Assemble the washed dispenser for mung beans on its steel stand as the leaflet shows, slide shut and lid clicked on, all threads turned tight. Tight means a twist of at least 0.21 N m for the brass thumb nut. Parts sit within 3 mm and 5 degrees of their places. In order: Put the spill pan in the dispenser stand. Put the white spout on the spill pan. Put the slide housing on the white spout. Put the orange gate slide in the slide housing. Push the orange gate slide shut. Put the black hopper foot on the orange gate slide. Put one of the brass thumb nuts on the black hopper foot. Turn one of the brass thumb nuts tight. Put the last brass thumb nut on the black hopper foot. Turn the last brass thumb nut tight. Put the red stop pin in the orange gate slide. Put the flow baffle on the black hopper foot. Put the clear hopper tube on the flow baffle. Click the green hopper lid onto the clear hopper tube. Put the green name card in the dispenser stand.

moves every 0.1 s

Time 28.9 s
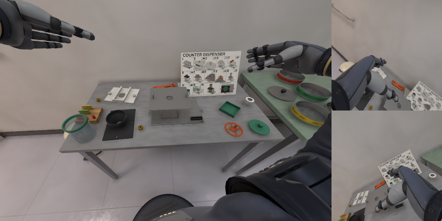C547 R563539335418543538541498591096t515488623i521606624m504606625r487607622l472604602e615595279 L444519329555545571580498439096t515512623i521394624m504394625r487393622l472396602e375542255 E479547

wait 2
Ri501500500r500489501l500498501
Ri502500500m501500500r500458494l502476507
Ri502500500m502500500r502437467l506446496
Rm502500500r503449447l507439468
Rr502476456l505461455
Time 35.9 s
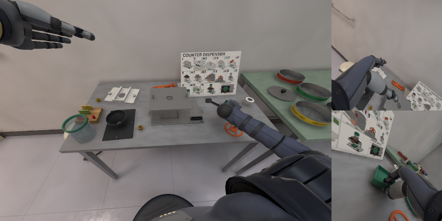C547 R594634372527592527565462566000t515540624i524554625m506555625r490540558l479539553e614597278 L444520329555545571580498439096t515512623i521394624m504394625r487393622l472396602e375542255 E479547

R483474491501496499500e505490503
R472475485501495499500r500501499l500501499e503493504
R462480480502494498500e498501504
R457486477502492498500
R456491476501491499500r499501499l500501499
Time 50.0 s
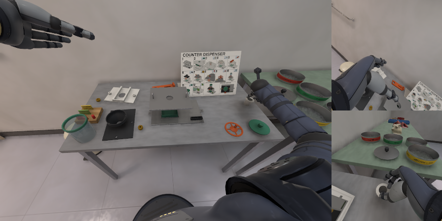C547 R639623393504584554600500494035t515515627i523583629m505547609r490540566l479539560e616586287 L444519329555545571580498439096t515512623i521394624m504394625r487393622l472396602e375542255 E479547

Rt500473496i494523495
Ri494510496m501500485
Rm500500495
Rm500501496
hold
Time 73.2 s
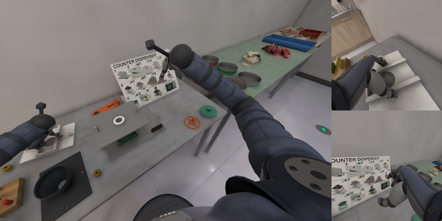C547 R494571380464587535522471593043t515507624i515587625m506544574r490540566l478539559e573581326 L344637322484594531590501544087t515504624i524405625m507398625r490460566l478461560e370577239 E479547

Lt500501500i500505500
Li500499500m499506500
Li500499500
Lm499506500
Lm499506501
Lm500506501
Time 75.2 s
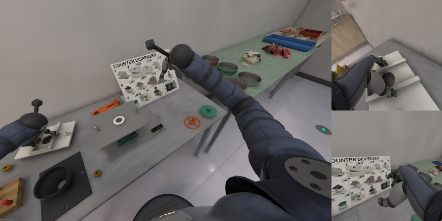C547 R494571380464587535522471593043t515507624i515587625m506544574r490540566l478539559e574581326 L347628322490594533596500528080t515501625i524407625m507407625r491460559l479461554e368574234 E479547

L513470502500518500500
L516471503500519500500
L519472504500519500500r499499499l500499499e494486487
L520473504500519500500e495486489
L521474504500519500500
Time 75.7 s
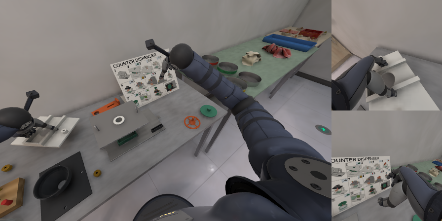C547 R494571380464587535522471593043t515507624i515587625m506544574r490540566l478539559e574580326 L357613324502594535600501492080t515501625i524407626m507407625r490459557l478459552e364566226 E479547

L522475505500519500500r500499499l500499499
L523476505500519499500
L523477505501519499500
L523478505501519500500
L524479505500519500500
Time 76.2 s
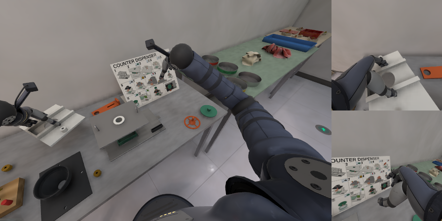C547 R494571380464587535522471593043t515507624i515587625m506544574r490540566l478539559e574580326 L370601327515594532590500457080t515501625i524407626m507407625r490458556l478458551e363563223 E479547

L524480505500519500500
L524482505500518500500
L524483505500518500500
L525485505500519500500e500493503
L525486505500519499500
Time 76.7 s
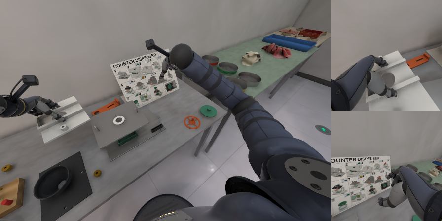C547 R494571380464587535522471593043t515507624i515587625m506544574r490540566l478539559e574581326 L384593330525594524569500428080t515501625i524407626m507407625r490458556l478458551e363560223 E479547

L525487505500519499500
L525488504500519500500
L525489504501519500500
L526490503501519500500
L526491503500519500500
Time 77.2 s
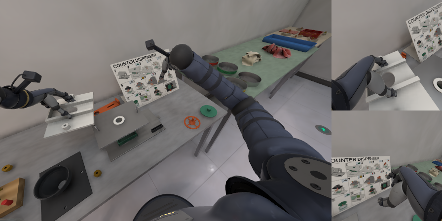C547 R494571380464587535522471593043t515507624i515587625m506544574r490540566l478539559e574581326 L398587332532594514538501408080t515501625i524407626m507407625r490458556l478458551e364559227 E479547

L526492503500519500500
L526494503500518499500
L527495502500518499500
L527496502500519500500e504500514
L526497501500519500500e505499516
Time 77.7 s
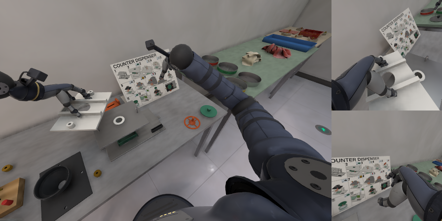C547 R494572380464587535522471593043t515507624i515587625m506544574r490540566l478539559e574581326 L413585333535594501503500400080t515501625i524407626m507407625r490458556l478458551e365560235 E479547

L527498501500519500500e505502515
L527500500500519500500e506503516
L526500500500519500500e507504517
L526501500500518500500e508504518
L526502499500518500500e509504519
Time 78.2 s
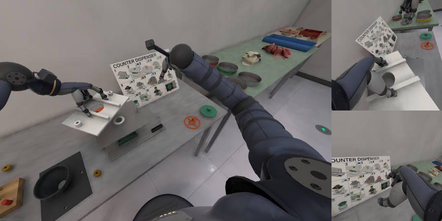C547 R494571380464587535522471593043t515507624i515587625m506544574r490540566l478539559e574581326 L428586333533594489467500405080t515501625i524407626m507407625r490458556l478458551e369561245 E479547

L525503499500519500500e510505519
L523504499500519499500e511504520
L522505499500519499500
L519507499500519500500
L517507499500518500500
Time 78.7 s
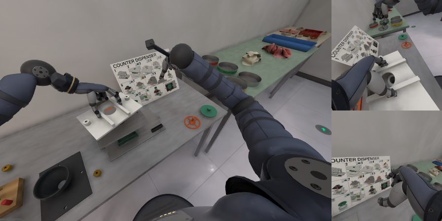C547 R494571380464587535522471593043t515507624i515587625m506544574r490540566l478539559e573580326 L439589332527594478435500424080t515501625i524407626m507407625r490458556l478458551e375564255 E479547

L513508499500516500500
L509508499500514500500
L505506499500512500500
L502504500500509500500
hold
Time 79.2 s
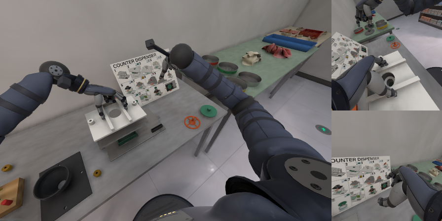C547 R494571380464587535522471593043t515507624i515587625m506544574r490540566l478539559e573580326 L443593331521594472420500440080t515501625i524407626m507407625r490458556l478458551e380566262 E479547

L500500500500501500500
L500499499
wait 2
L501501500
L501503500
L501504500501500499500
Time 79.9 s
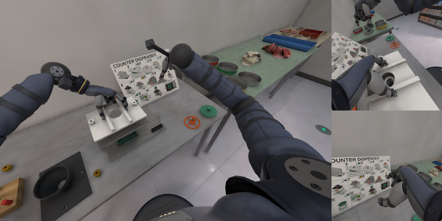C547 R494571380464587535522471593043t515507624i515587625m506544574r490540566l478539559e573580326 L443594331521594472420500440080t515501625i524407626m507407625r490458556l478458551e381567262 E479547

L500504500
L500504499500500500500
L500504499
L500505500
L500505500
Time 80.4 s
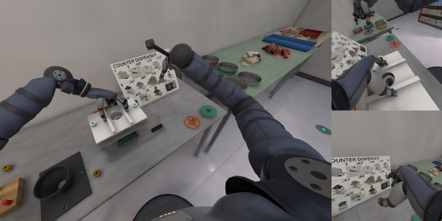C547 R494571380464587535522471593043t515507624i515587625m506544574r490540566l478539559e573580326 L443597331522594472420501440080t515501625i524407626m507407625r490458556l478458551e381569262 E479547

L500504500
L500504499
L500505500
L500505500
L500504500t503460497i498523500m500522498r500499500
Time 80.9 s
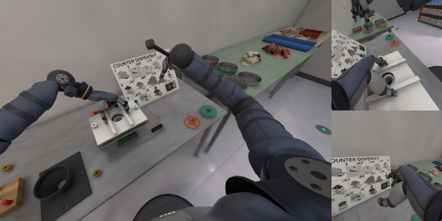C547 R494571380464587535522471593043t515507624i515587625m506544574r490540566l478539559e573580326 L443600331522594472420501440080t515501625i524407626m507407625r490458556l478458551e381570261 E479547

L500504500
L500504500
L500505499
L500505499
L500505500
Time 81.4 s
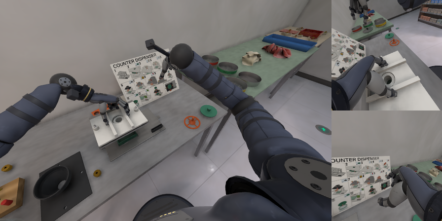C547 R494571380464587535522471593043t515507624i515587625m506544574r490540566l478539559e573580326 L443603331522594472420501440080t515502625i523407626m507407625r490457556l478458551e381572261 E479547

L500504500
L500504499
L500502499
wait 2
L500502500t501475500i499513500m500513499
Lt500496500i500502500m500502500
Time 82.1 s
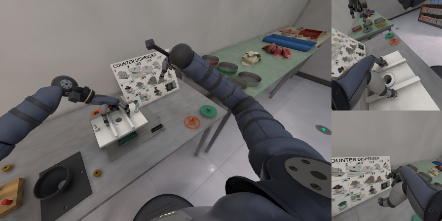C547 R494571380464587535522471593043t515507624i515587625m506544574r490540566l478539559e573580326 L443605332522594473420502440080t515503625i523407626m507407625r490457556l478458551e381573261 E479547

Lt500501500i500499500m500499500
Lt500502500i500497500m500497500
L500501499t500503500i500497500m500496500
Lt500505499i500493500m500491500r500501501l500501501
Lt500506499i500495500m499489500r500500503l500500503
Lt500503500i500496500m499489500r500501504l500501504
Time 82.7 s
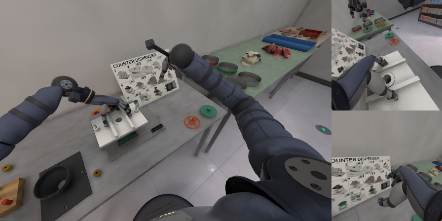C547 R494571380464587535522471593043t515507624i515587625m506544574r490540566l478539559e573580326 L443605331522594473420501440096t515511623i524399625m507396625r490458558l478458553e381573261 E479547

Li500497500m498493500r500502507l501502506
Lm498496500
Lr500501504l500500502
Lm499500500r500500502l500500502
Lm499501500r500500502
Lt500501500m499502500l501501502
L500497501m499503500e500495502
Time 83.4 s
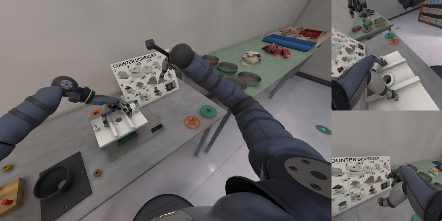C547 R494571380464587535522471593043t515507624i515587625m506544574r490540566l478539559e573580326 L443605331522594472420501440096t515510624i524398625m506392625r490460566l478461559e381573261 E479547

L499489502e500490504
L498483503500499500500m500503500
L497485502500497500500m501501500
L496488503500494500500m501501500
L493490506500489501500
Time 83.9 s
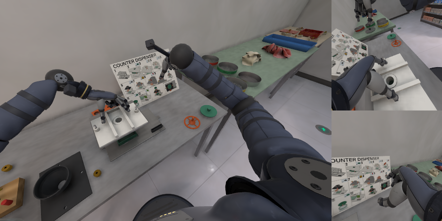C547 R494571380464587535522471593043t515507624i515587625m506544574r490540566l478539559e573581326 L442599333523594473423501437096t515511624i524398625m506395625r490460566l479461560e380569261 E479547

L489491510500485501500
L486492514500483500500
L483494518500481500500
L481496520500481500500
L480499521499482500500
